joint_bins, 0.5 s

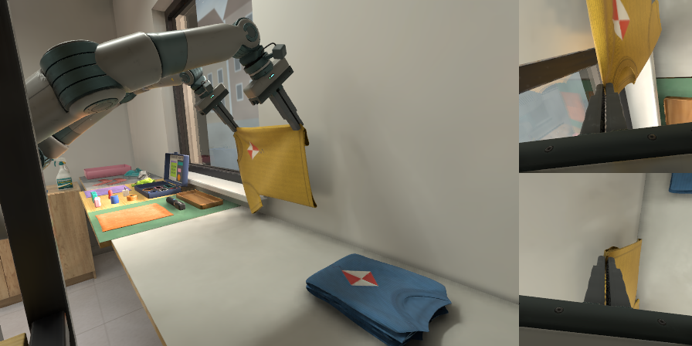R joints 117 37 -101 55 -81 69 -79, 870 -374 355, 61 10 -79, -78 -10 -62, 3. L joints 128 2 -118 63 -80 71 -25, 816 10 357, 61 11 -78, -78 -10 -62, 4. Torso joints 638. Base. Camera 479 -1025 353, 38 91 -17, 92 -39 -6

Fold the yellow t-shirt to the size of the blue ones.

132 145 122 163 122 125 146 6 133 135 127 158 124 125 150 3 128 128 128 128
